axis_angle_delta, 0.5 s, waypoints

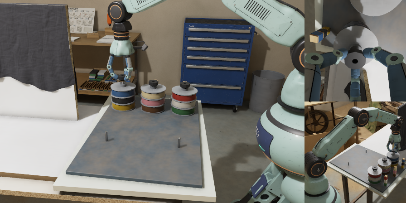R 601 -194 203, -1 0 -100, 31 95 0, 33, tips 0 -23 146, 20 12 146, -22 13 146. Base. Camera 411 840 554, 6 -91 -41, -100 -7 2

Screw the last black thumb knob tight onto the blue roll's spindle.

position: -0.1 0.2 -0.8; gripper: 1.8; thumb: 0.0 1.0 -0.5; index: -1.3 -0.7 -0.5; middle: 1.4 -0.8 -0.7
